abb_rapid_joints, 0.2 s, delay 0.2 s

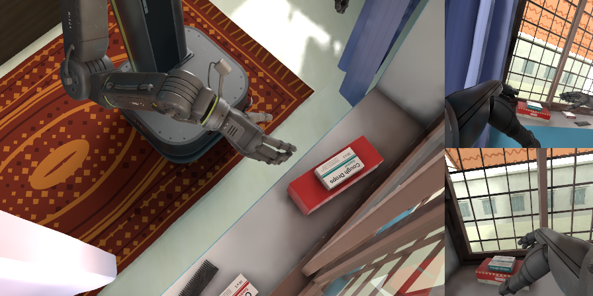R joints 18 30 -4 115 42 -56 51, 581 -198 178, 39 69 -61, 92 -32 23, 75, tips 13 -4 105, 18 83 106, 4 83 106, -11 83 102, -23 80 90. L joints 3 36 -18 143 25 -48 77, 435 73 200, 30 -84 -44, -94 -20 -27, 81, tips 13 10 103, 18 -89 104, 3 -89 105, -11 -90 102, -24 -88 86. Torso joints 739. Camera 759 -525 1004, -26 26 -93, 70 71 0
T_ROB_R: MoveAbsJ [18.1,30.2,-4.4,114.6,41.7,-56.2,51.1], vmax, fine, tool0;
T_ROB_R: g_MoveTo 74.6;
T_ROB_R: Set_thumb [12.8,-4.4,104.7];
T_ROB_R: Set_index [17.8,82.9,105.8];
T_ROB_R: Set_middle [3.7,82.7,105.5];
T_ROB_R: Set_ring [-10.6,82.9,102.0];
T_ROB_R: Set_little [-22.5,80.3,89.6];
T_ROB_L: MoveAbsJ [2.7,36.2,-17.6,143.5,25.1,-47.5,76.7], vmax, fine, tool0;
T_ROB_L: g_MoveTo 80.6;
T_ROB_L: Set_thumb [12.6,10.3,103.3];
T_ROB_L: Set_index [17.7,-89.0,104.3];
T_ROB_L: Set_middle [3.3,-89.5,105.3];
T_ROB_L: Set_ring [-10.6,-90.1,102.1];
T_ROB_L: Set_little [-23.6,-87.9,85.7];
Set_torso [739.5];

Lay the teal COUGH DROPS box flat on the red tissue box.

Stop;
